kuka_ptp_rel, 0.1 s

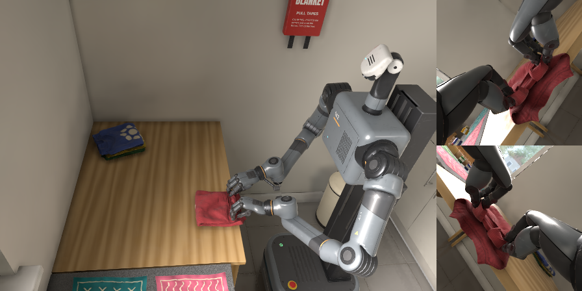R joints -6 30 -47 105 -59 -33 70, 491 -58 37, 59 0 -80, 75 37 55, 0, tips 17 35 124, 24 51 125, 6 52 126, -13 47 121. L joints 25 50 -80 107 -49 -56 96, 495 60 40, 59 0 -81, -75 36 -55, 0, tips 15 -37 123, 24 -51 125, 6 -51 126, -13 -48 121. Torso joints 638. Base. Camera 742 921 1156, -13 -75 -65, -99 11 8

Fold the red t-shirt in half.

R: GRIP(0.0)
L: GRIP(0.2)
